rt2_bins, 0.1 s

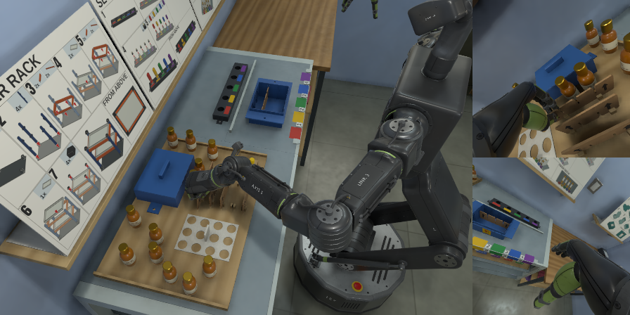R 314 -372 1168, 0 0 -100, 100 0 0, 96, tips 15 -12 123, 21 106 124, 4 106 125, -13 107 122, -28 104 102. L 517 455 884, 10 2 -99, -96 -26 -10, 0, tips 15 -39 124, 24 -53 126, 6 -53 125, -10 -40 59, -21 -39 54. Base. Camera 112 955 1778, 32 -58 -75, -88 -48 0

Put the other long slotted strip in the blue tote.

0 128 128 128 128 128 128 0 128 128 128 128 128 128 128 128 128 128 128 128 128 128 128 128 128 133 128 128 128 255 128 128 128 128 128 128 128 128 128 128 128 127 128 128 128 128 128 128
